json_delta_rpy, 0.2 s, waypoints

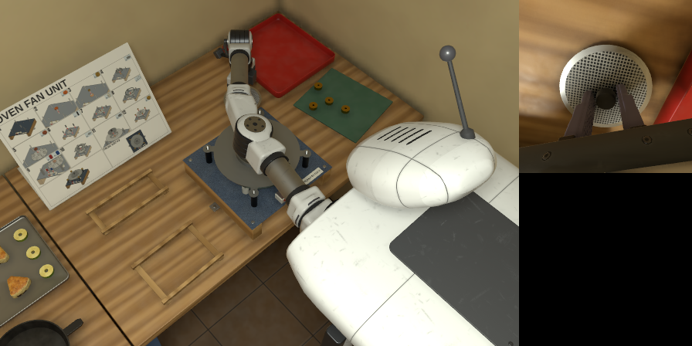R 894 -250 26, 0 0 -100, 44 -90 0, 30. Base. Camera -26 486 1311, 42 -37 -83, -66 -75 0

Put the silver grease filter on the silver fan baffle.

{"arm": {"position": {"x": -0.1, "y": -0.1, "z": 0.2}, "grip": 0.00}, "base": {"forward": 0.1, "left": -0.1, "turn_left": 0.0}}
